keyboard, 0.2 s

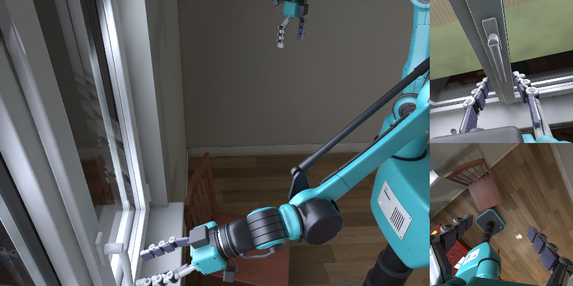R 297 451 1309, 0 100 0, 71 0 71, 116. L -134 605 412, -91 42 -5, -5 0 100, 54. Camera 1889, 0 58 81, 100 0 0

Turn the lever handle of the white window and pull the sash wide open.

R> a1 L> a28 f13 s2 x14
